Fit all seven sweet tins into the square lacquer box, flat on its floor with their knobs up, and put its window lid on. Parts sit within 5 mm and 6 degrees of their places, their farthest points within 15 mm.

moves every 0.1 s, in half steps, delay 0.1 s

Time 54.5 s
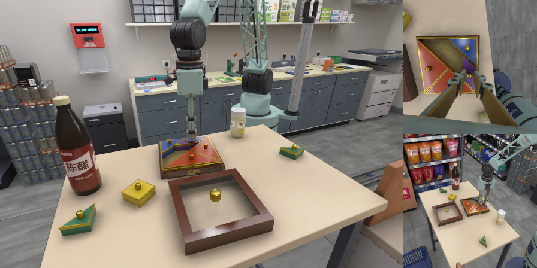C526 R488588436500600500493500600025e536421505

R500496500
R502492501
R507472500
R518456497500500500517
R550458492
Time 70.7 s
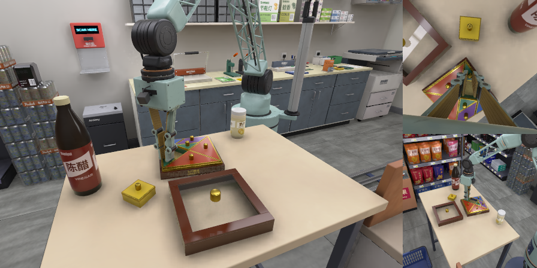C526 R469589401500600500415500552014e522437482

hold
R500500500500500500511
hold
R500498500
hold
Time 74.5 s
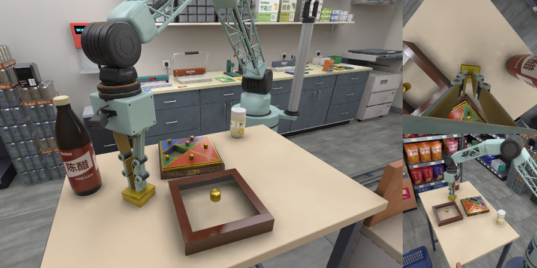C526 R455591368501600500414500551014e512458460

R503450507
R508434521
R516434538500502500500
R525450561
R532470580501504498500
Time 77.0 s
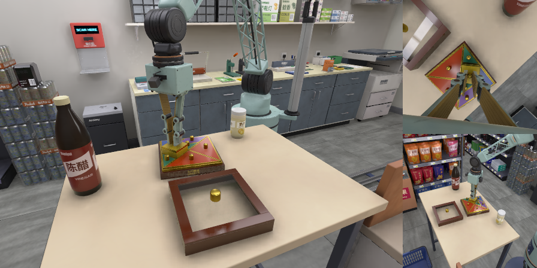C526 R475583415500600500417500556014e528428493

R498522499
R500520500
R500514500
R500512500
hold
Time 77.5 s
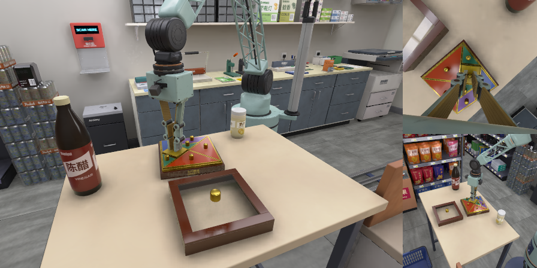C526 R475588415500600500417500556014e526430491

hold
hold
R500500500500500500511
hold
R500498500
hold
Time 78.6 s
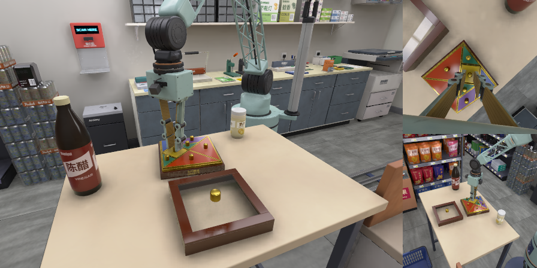C526 R475584415500600500417500556025e529428494

R511426479
R522452462
R531480444501498498500
R542498423
R551502412500496500500
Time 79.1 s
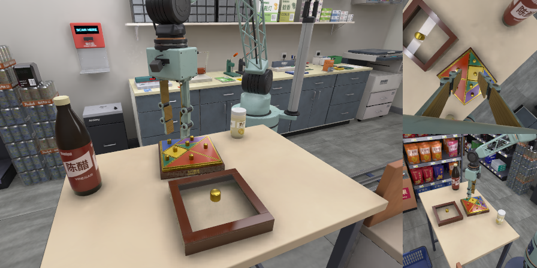C526 R480571405500600500417500555053e533428491

R556502405500496500500
R557502403
R555502402498496499500
R554502404
R554502404496496500500
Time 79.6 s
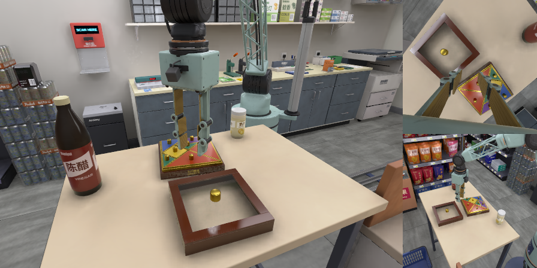C526 R495571379500600502415499553053e538437473

R551504409
R545506422497498498500
R534516439497498498500
R521532463
R512544481
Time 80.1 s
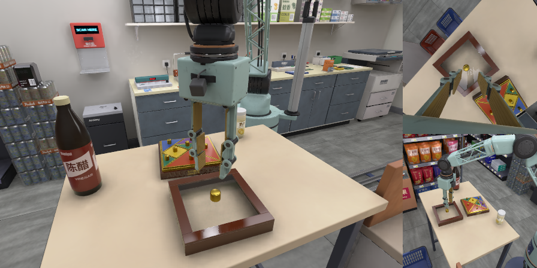C526 R506573358500600502414499551053e541445460

R503540492
R499528497
R499512502
R500506500
R500502500
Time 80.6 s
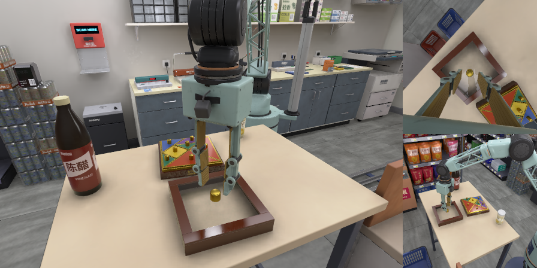C526 R507581357500600500414500551053e541447458

hold
hold
R500508500500500500486
R500518500
R500528500
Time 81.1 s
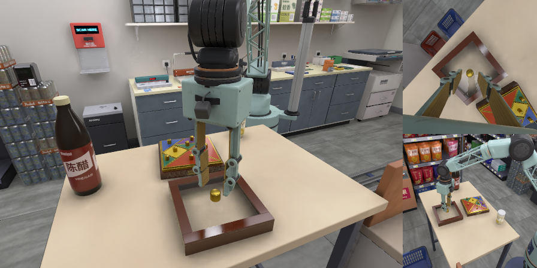C526 R507582357500600500414500551053e540448458

R500528500
R500522500
R500514500500500500461
R500508500
R500504500
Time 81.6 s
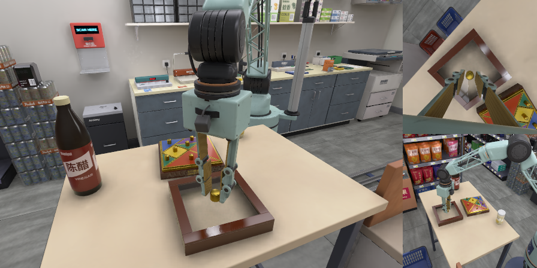C526 R507588357500600500414500551025e540449456

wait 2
R500500500
R500492500
R499470502
R497446508
R492430523
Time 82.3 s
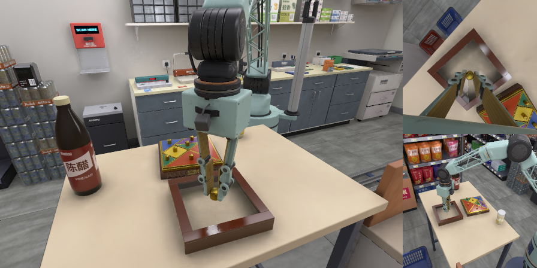C526 R507584357500600500414500551024e540447458

R486432541
R478450564500502500500
R469472582500504500500
R463488595503506499500
R463494600
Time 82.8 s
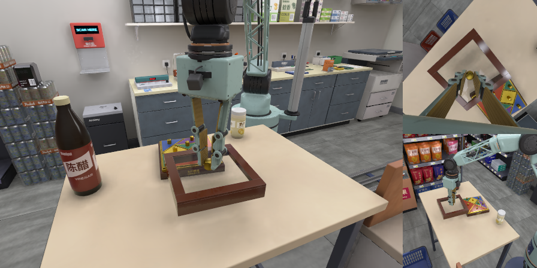C526 R501571373500600498415501553024e540435475

R466500599504504500500
R464500601504504500500
R464498601504506500500
R463500600
R466500595504504500500
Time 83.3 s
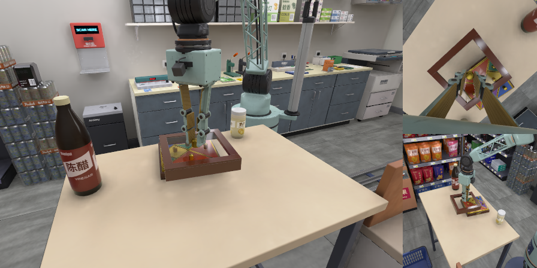C526 R492571400501600498417501556024e538425493

R468504584504504500500
R477516562
R485528535503502502500
R493530515
R497522505
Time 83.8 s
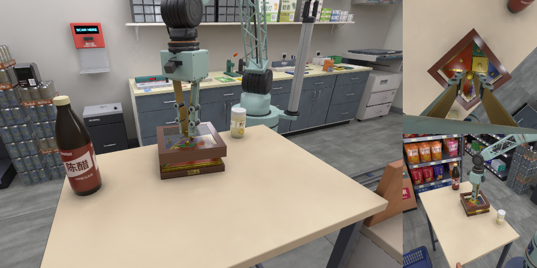C526 R486575417500600499419501559024e536423500

R500512500
R500506500
hold
hold
hold
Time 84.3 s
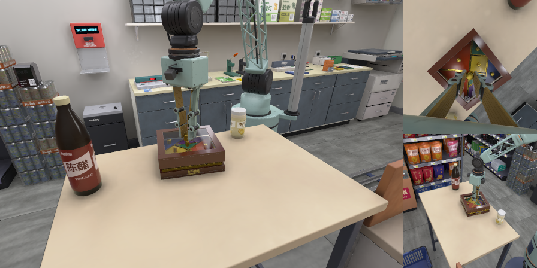C526 R486578417500600500419500559024e536423498

R502502501
R502506501
R501508498
R501506498
R500508500
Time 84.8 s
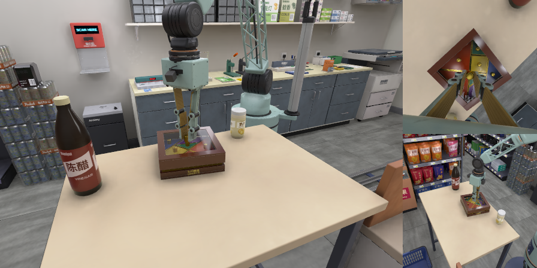C526 R486579417500600500419500559024e536424498

R500508500
R500510500
R500508500
R500506500
hold
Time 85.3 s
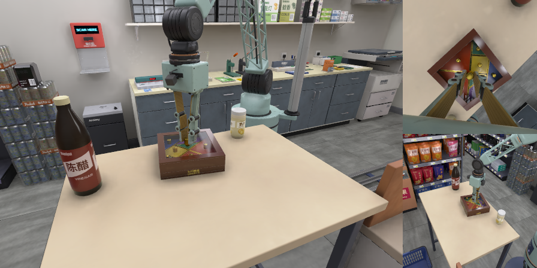C526 R486582417500600500419500559024e535424497

hold
R500500500500500500521
hold
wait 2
R500498500
R500492500500500500540
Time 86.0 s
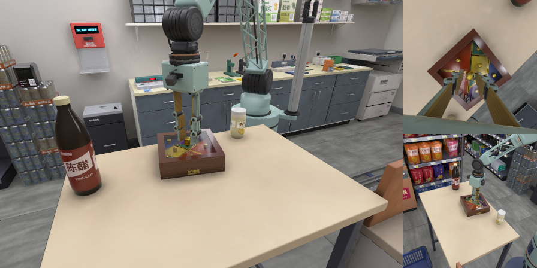C526 R486582417500600500419500559045e535424497

R500472500500500500540
R501450503500500500540
R505426510500500500531
R510412518
R516410527
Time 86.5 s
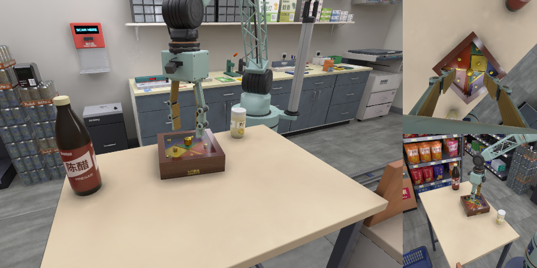C526 R487569419500600499419500559099e540420505

R520420532
R518444528
R512464522
R507482512
R504492505
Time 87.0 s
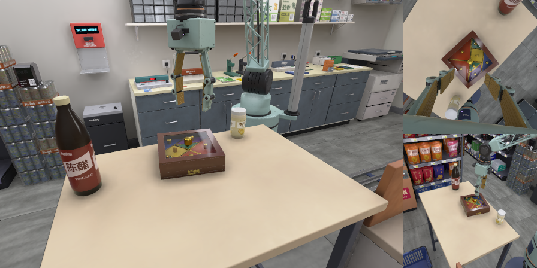C526 R491552426499600499419500559099e547415516

hold
hold
R499500502501500498500
hold
hold
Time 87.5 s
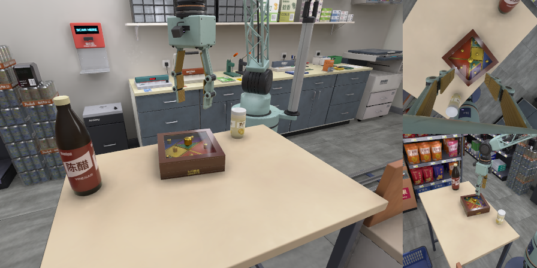C526 R491552426500600500419500559099e547415516

hold
hold
hold
hold
hold
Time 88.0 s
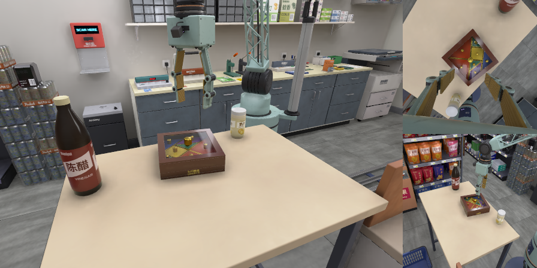C526 R491552426500600500419500559099e547415516

hold
hold
hold
hold
hold
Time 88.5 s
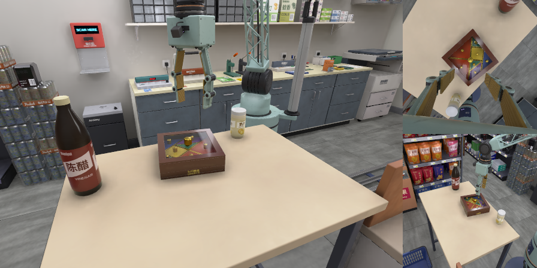C526 R491552426500600500419500559099e547415516

done
